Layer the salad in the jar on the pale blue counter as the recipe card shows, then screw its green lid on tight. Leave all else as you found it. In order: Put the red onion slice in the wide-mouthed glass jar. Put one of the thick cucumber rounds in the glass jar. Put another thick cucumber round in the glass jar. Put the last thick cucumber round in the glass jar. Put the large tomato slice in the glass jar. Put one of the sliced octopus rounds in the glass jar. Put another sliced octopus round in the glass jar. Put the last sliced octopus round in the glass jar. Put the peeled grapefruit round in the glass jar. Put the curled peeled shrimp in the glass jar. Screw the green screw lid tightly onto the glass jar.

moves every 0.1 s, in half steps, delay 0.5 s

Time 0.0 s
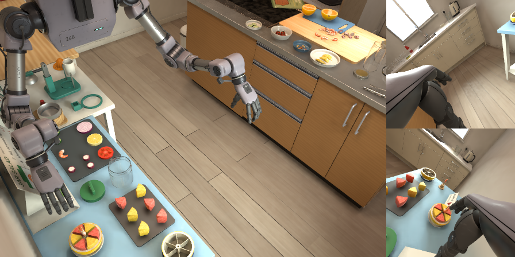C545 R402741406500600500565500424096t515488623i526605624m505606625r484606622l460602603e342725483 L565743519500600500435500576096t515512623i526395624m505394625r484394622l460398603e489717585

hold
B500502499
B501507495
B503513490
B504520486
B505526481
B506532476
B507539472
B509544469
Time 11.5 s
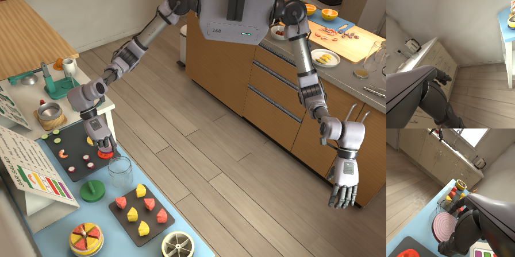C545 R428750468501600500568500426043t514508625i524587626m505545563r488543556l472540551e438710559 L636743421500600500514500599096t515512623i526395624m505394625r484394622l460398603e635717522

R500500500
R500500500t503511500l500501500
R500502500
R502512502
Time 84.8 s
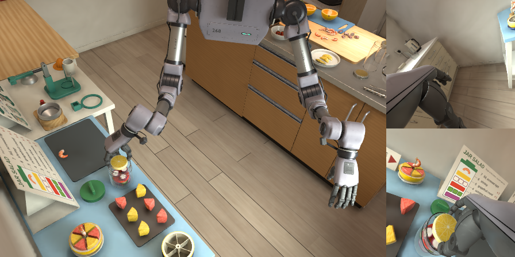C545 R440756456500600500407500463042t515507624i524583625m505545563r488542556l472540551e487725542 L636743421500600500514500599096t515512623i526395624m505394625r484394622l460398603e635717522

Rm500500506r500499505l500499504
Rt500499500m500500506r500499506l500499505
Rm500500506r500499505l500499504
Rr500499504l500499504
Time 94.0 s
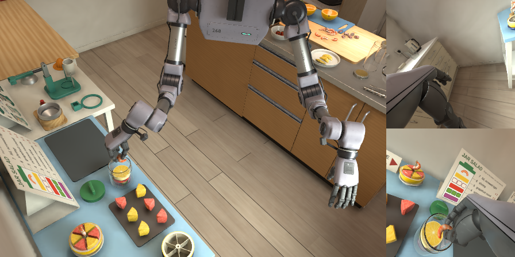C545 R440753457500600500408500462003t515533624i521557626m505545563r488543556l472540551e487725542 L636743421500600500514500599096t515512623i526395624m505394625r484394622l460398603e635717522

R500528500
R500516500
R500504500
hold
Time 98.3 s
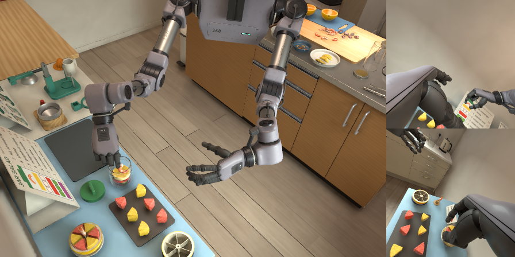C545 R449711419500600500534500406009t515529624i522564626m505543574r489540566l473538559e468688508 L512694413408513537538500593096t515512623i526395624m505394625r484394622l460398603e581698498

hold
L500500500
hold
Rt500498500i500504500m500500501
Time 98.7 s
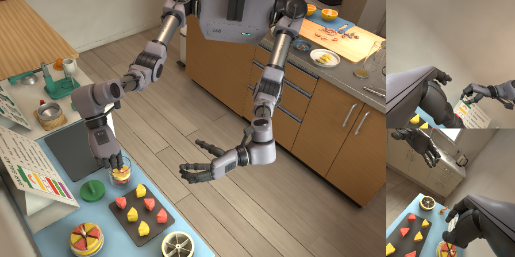C545 R450706413500600500553500415009t515529624i522564626m505543574r489540566l473538559e468677503 L510693413408511537537500593096t515512623i526395624m505394625r484394622l460398603e580697498

Rt499483502i502521500m500502511r500500506l500500502
Rt499460499i505546493m500526534r500509527l501499515
Rt500445489i506557482m500568537r497547547l496522541
Rt501450481i505546479m500585518r493585532l487564538
Ri503525484r493577511l482586506
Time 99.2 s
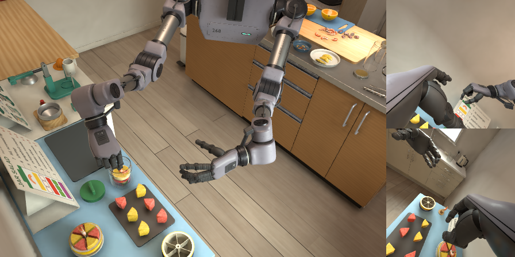C545 R450706413500600500553500415009t515529624i522564626m505543574r489540566l473538559e468677503 L510693413408511537537500593096t515512623i526395624m505394625r484394622l460398603e580697498

Rt501486489i501510492l486566482
Rm500509495r499515493
Rr499509494l498508491
B499498501
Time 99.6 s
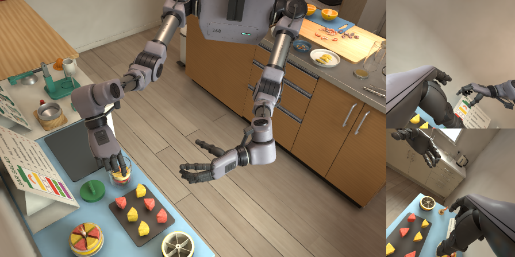C545 R450706413500600500553500415079t514493624i526606621m505567608r488549595l473538578e468677503 L510693413408511537537500593096t515512623i526395624m505394625r484394622l460398603e580697498

B497493504
B493486507
B489479511
B486472515
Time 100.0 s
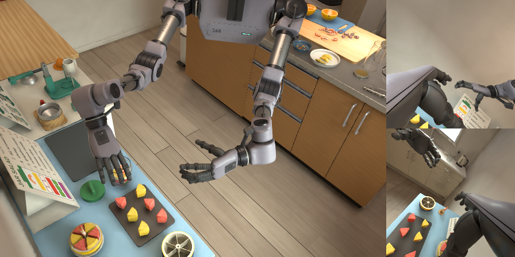C545 R450706413500600500553500415096t515463607i529632604m505632606r482626606l456623585e468677503 L510693413408511537537500593096t515512623i526395624m505394625r484394622l460398603e580697498

B483465519
B480459522
B478454524
B475449527
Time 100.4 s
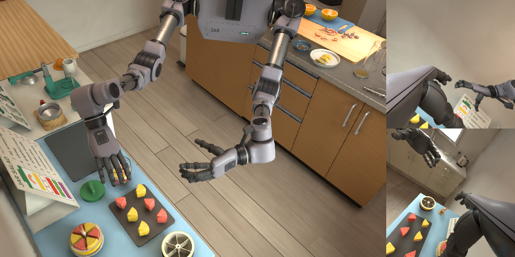C545 R450706414500600499554500416096t515462607i529632604m505633605r481632602l455625581e466677504 L509693414407511536536500593096t515512623i526395624m505394625r484394622l460398603e578697500

B473445529
B472441531
B471439532
B471437534
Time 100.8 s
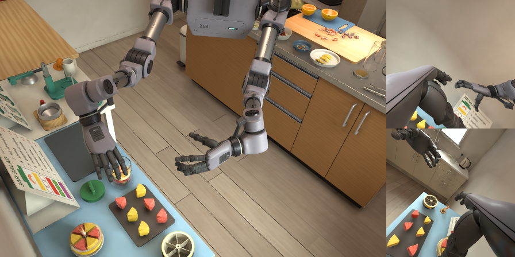C545 R445706418500600500559500420096t515462607i529632604m505633605r481633602l455625581e453677510 L504693423405511530530500595096t515512623i526395624m505394625r484394622l460398603e566697515

B471438533
B470438534
B470438533
B471439532
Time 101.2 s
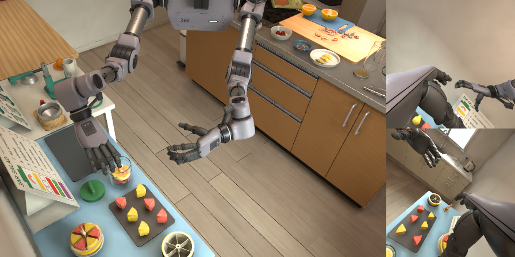C545 R438706423500600500566500424096t515462607i529632604m505633605r481633602l455625581e441677515 L497693432403511522522500597096t515512623i526395624m505394625r484394622l460398603e553697527

B473443530
B474446529
B477451526
B479456524
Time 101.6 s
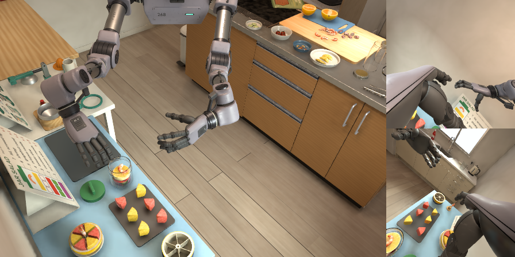C545 R429706429500600500573500432096t515462607i529632604m505633605r481633602l455625581e423677520 L487693444401511512512500599096t515512623i526395624m505394625r484394622l460398603e533697544

B481461521
B483467518
B487474514
B491481510
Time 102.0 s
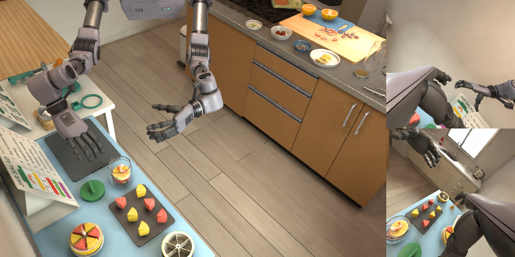C545 R420706433500600500579500439096t515462607i529632604m505633605r481633602l455625581e405677523 L476693454401511503503500600096t515512623i526395624m505394625r484394622l460398603e512697558

B494488506
hold
hold
hold
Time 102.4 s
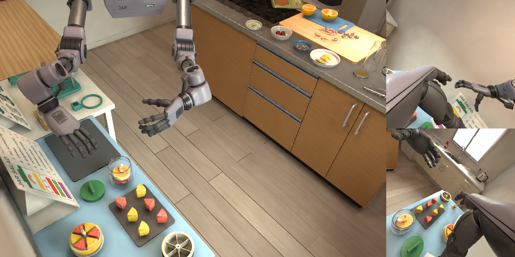C545 R413706435500600500583500444096t515462607i529632604m505633605r481633602l455625581e393677525 L468693460401511496496500600096t515512623i526395624m505394625r484394622l460398603e498697566

hold
hold
R500502500 L500502500
R500508500e500508500 L500508500e500508500
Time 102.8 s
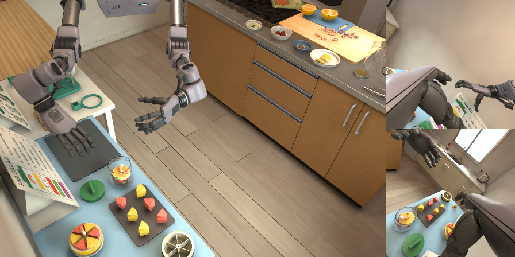C545 R411706436500600500584500446096t515462607i529632604m505633605r481633602l455625581e389677525 L465693461401511494494500600096t515512623i526395624m505394625r484394622l460398603e493697568

R500518500e500518500 L500516500e500518500
R500526500e500526500 L500526500e500528500
R500532500e500534500 L500532500e500534500
R500540500e500542500 L500542500e500540500
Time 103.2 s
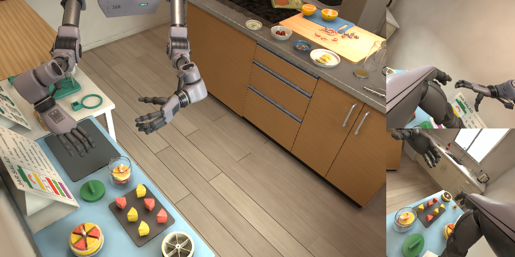C545 R411706436500600500584500446096t515462607i529632604m505633605r481633602l455625581e389677525 L465693461401511494494500600096t515512623i526395624m505394625r484394622l460398603e493697568

R500548500e500544502 L500548500e500542500
R500554500e500548502 L500554500e502544502
R500546500e500544502 L500546500e500542500
R500544500e500544500 L500546500e500544500
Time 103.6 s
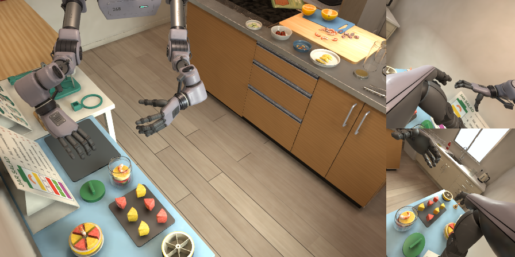C545 R411710436500600500584500446096t515462607i529632604m505633605r481633602l455625581e389680525 L465696461401511494494500600096t515512623i526395624m505394625r484394622l460398603e493701568

R500542500e500544500 L500542500e500542500
R500542500e500542500 L500542500e500542500
R500538500e500540500 L500538500e500542500
R500540500e500542500 L500540500e500542500
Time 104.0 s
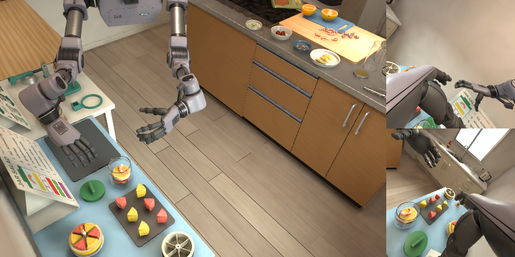C545 R411720436500600500584500446096t515462607i529632604m505633605r481633602l455625581e389690525 L465707461401511494494500600096t515512623i526395624m505394625r484394622l460398603e493710568

R500544500e500542500 L500542500e500542500
R500542500e500542500 L500542500e500542500
R500540500e500540500 L500540500e500542500
R500542500e500542500 L500542500e500542500
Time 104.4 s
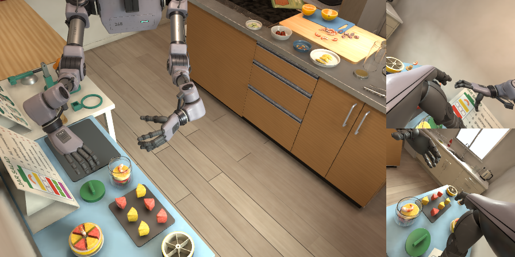C545 R411730436500600500584500446096t515462607i529632604m505633605r481633602l455625581e389700525 L465717461401511494494500600096t515512623i526395624m505394625r484394622l460398603e493720568

R500540500e500540500 L500540500e500540500
R500540500e500540500 L500540500e500540500
R500540500e500540500 L500542500e500542500
R500540500e500540500 L500542500e500540500
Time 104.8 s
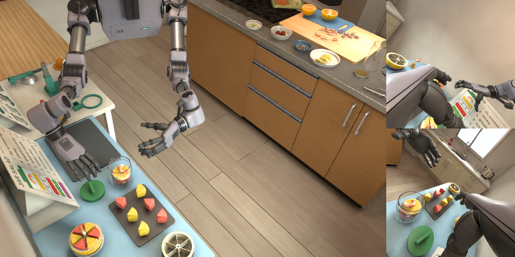C545 R411740436500600500584500446096t515462607i529632604m505633605r481633602l455625581e389711525 L465727461401511494494500600096t515512623i526395624m505394625r484394622l460398603e493731568

R500540500e500540500 L500540500e500540500
R500536500e500538500 L500536500e500540500
R500538500e500540500 L500538500e500540500
R500540500e500540500 L500540500e500540500
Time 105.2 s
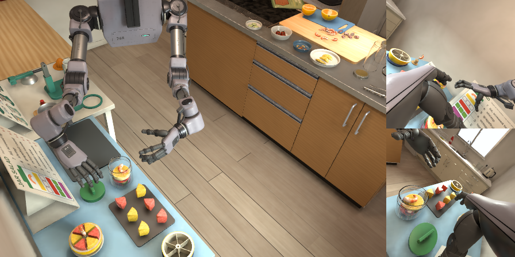C545 R411750436500600500584500446096t515462607i529632604m505633605r481633602l455625581e389720525 L465736461401511494494500600096t515512623i526395624m505394625r484394622l460398603e493740568

R500542500e500540500 L500540500e500540500
R500540500e500538500 L500538500e500540500
R500534500e500538500 L500534500e500540500
R500526500e500536498 L500528500e498540498
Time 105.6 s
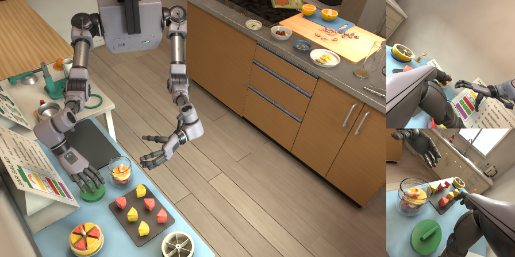C545 R411758436500600500584500446096t515462607i529632604m505633605r481633602l455625581e389729525 L465745461401511494494500600096t515512623i526395624m505394625r484394622l460398603e493749568

R500516500e500522498 L500516500e500526498
hold
hold
L500502500
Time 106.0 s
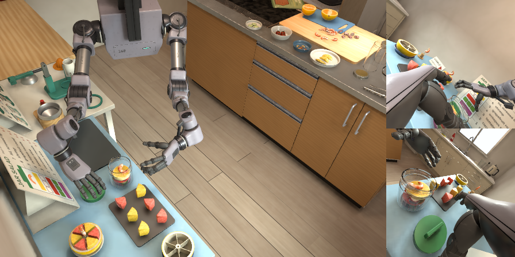C545 R411766436500600500584500446096t515462607i529632604m505633605r481633602l455625581e389736525 L465752461401511494494500600096t515512623i526395624m505394625r484394622l460398603e493756568

hold
hold
R504508503t499500500i500499501m500499501r500500501l500499501 L483504494
R507514507t500502501i499496504m500496504r500496504l501497505 L461506489500498500500
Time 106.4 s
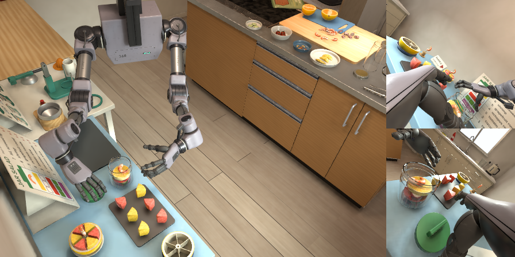C545 R411770436500600500584500446096t515462607i529632604m505633605r481633602l455625581e389741525 L465756461401511494494500600096t515512623i526395624m505394625r484394622l460398603e493761568

R511520512t500506504i499492507m500492507r501492507l501494508 L444508484
R512522512t500508508i499490509m500490509r501490509l502492509 L438510481500498500500
R513526510t500511509i499489509m500489509r501489509l502491510 L436510479
R509524507t500512507i499489508m500489508r501489508l502490509 L440514482500498500500
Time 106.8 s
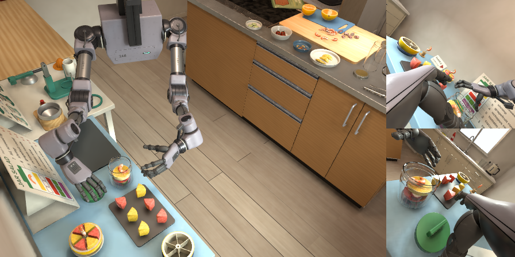C545 R411770436500600500584500446096t515462607i529632604m505633605r481633602l455625581e389741525 L465756461401511494494500600096t515512623i526395624m505394625r484394622l460398603e492761568

R505524507t500512506i499489508m500489508r501489507l502490508 L451522487
R503522505t500500501i500500499m500500499r500496503l501496503 L465532491500498500500
R502520502t499502502i500500499m500501499r500498502l500498501 L477538495
R500520500t500493497i500498502m500497502r500499501l500499501 L484540498
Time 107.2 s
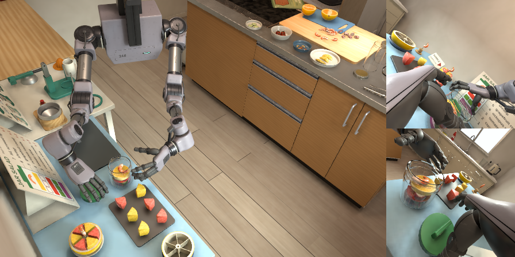C545 R413774438500600500584500446096t515467611i528625611m505626612r482626609l456619589e390745527 L455758458401510493493500600096t515512623i526395624m505394625r484394622l460398603e486759566

R500518500t500499499i500498502m500496503r500497501 L486536498
R500514500t500503500i500497502m500495503r500498501 L488532498
Rt500499499i500496501m500499500l500499501 L494518499
R500502498t500501500i500495502m500498500
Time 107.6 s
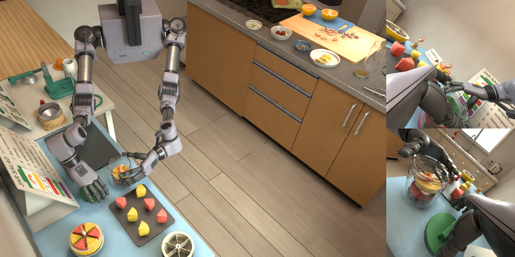C545 R415779439500600500584500446096t515480619i527614620m505614621r483613618l459608599e390749528 L444763455401510492492500600096t515512623i526395624m505394625r484394622l460398603e482755564

Ri500500501m500499500
Rt500504502i500500501m500500501 Lt499498501
R500500500t500504502i500501500m500500501
hold
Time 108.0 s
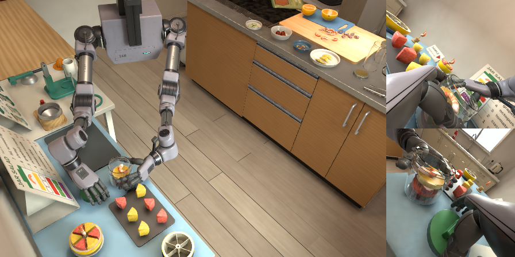C545 R415783440500600500584500446096t515477618i527613620m505613622r483612618l459607600e390750529 L440770454401510492492500600096t515513623i526395624m505394625r484394622l460398603e482753563

Rt500503501i500499500 Lt499498501
R502500500l500501499
hold
Ri500501500
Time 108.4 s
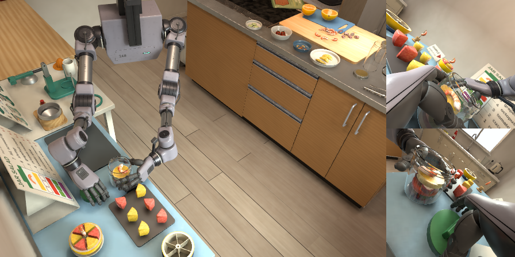C545 R415783439500600500584500446096t515478618i527611622m505611622r483612619l459607600e390750529 L440771454401510492492500600096t516513623i526395624m505394625r484394622l460398603e482753563

hold
hold
Rt500503502i500496502m500496502r500496502l501495503 Lt500498501i500503501m500503500r500504500l501502501
Rt500504502i499493503m500495502r501495503l501494504 Li500505501m500505500r500505500l501503502
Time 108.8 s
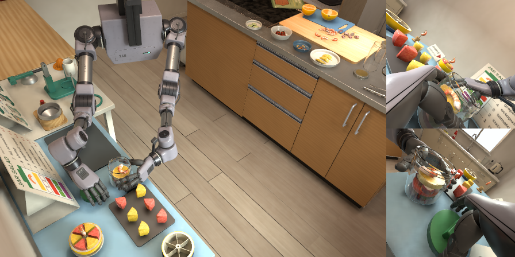C545 R415783440500600500584500446096t515483620i526610622m505611623r483612619l459606601e390750529 L440771454401510492492500600096t515513623i526395624m505394625r484394622l460398603e482753563

Rt500504502i499493503m500495502r501495502 Lm500505500r500505500
Rt500504502i499495502m500495501r500495501l501496502 Lt500499500i500505500m500505500r500505500
Ri500497501r500495500l500501500 Li500505500m500505500r500505500l500502501
Rt500504501i500496500m500495500r501494500 Lm500505500r500505500l501502501
Rt500499500i500496500m500494500r501494500l500499500 Li500505500m500505500r500505500l501503501
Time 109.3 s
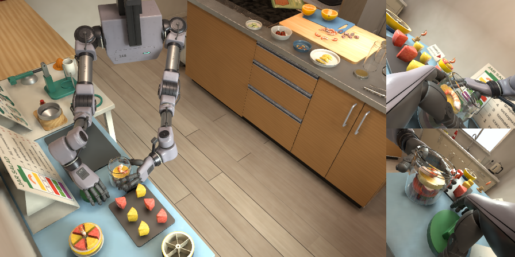C545 R415783440500600500584500446096t515484621i526609623m505610624r484610620l460602603e390750529 L440771454401510492492500600096t515511623i526396625m505395625r484396622l461399604e482753563

Ri500495500m500494500r501494500l501496502 Li500499500m500505500r500501500
R500500500i499495500m500494500r501494500l501495502 Li500499500m500505500r500499500
Ri499495500m500494500r501494500l501495502 Lt500494501i500501500m500501500r500501500l500501501
Ri500495500m500499500r501494500l501497501 Lt500481503i499509501m500503500r500502500l501504502
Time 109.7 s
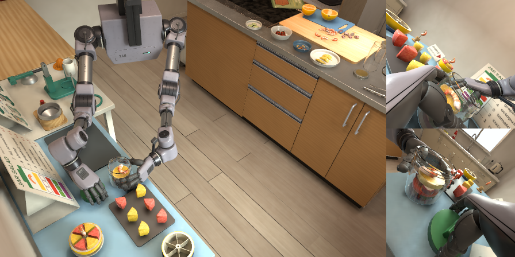C545 R415783439500600500584500446096t515488623i525601626m505603625r484602621l461599605e390750529 L440771454401510492492500600092t515510623i525404626m505403625r485402622l461402605e482753563

Rt500502501i500499500m500499500l501497501 Lt500468503i499516501m500507500r500504501l501507503
Rt500516504i500494501m500497500 Lt501460501i499520500m500512499r500506501
Rt500530505i499488501m500492500 Lt501462501r500507501l499500500
Rt501539504i499481501m500489500r500499500 Lr500506500l500502501
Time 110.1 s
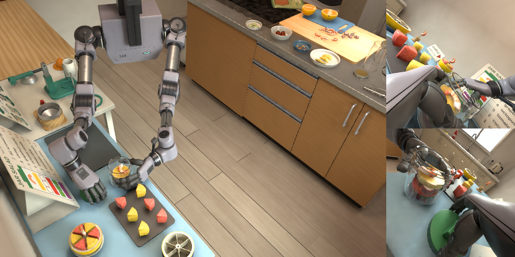C545 R415783439500600500584500446096t515486622i525596625m505597625r485595621l462593608e390750529 L440771454401510492492500600091t515511623i525403625m505405625r485403622l462404606e482753563

Ri499480501m500488500r500493500 Ll500502501
R500490500t501537503i498476499m500484499l500499501 Lm500511500l500502501
R500470500l501497501 Lr500506501l500502501
R500442500500496500500
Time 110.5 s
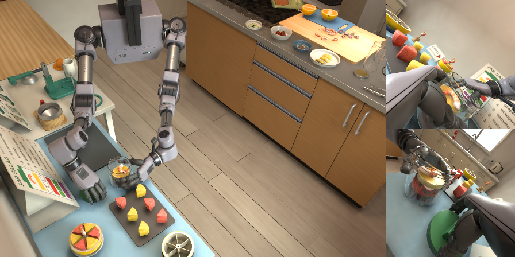C545 R415783439500600500584500446092t515489623i525595625m505597625r485591621l463590609e390750529 L440771454401510492492500600084t515506624i525407626m505406625r485404622l462406607e482753563

R500418500500492500500
R500408498500490500500
R500404498502488500500t502538504i498478500
R500416500502488500500
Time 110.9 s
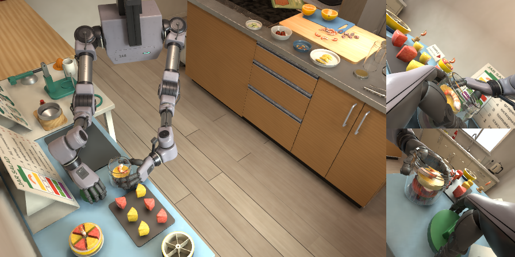C545 R415781440500600500584500446091t515490623i525594625m505596625r485591621l463590609e390750529 L440771454401511492492500600084t515506624i525407625m505406625r485404621l462406607e482753563

R500432500500490500500
R498460502500494500500
hold
R500496500
